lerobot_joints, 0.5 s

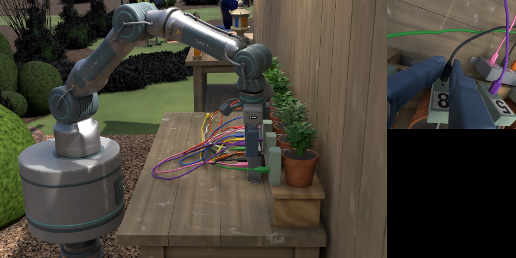R joints 36 42 66 6 76 -34, 579 -366 139, 1 12 -99, 7 99 12, 12. Torso joints 106. Base. Camera 425 -1588 610, 0 95 -31, 100 -1 -3
{"j1.pos": 36.0, "j2.pos": 42.3, "j3.pos": 65.7, "j4.pos": 6.3, "j5.pos": 75.5, "j6.pos": -33.9, "grip.pos": 13, "t1.pos": 105.9, "forward.pos": 0.0, "left.pos": 0.0, "turn_left.pos": 0.0}

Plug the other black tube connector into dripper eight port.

{"j1.pos": 35.2, "j2.pos": 45.0, "j3.pos": 60.7, "j4.pos": 6.3, "j5.pos": 77.6, "j6.pos": -32.9, "grip.pos": 0, "t1.pos": 105.9, "forward.pos": 0.0, "left.pos": 0.0, "turn_left.pos": 0.0}
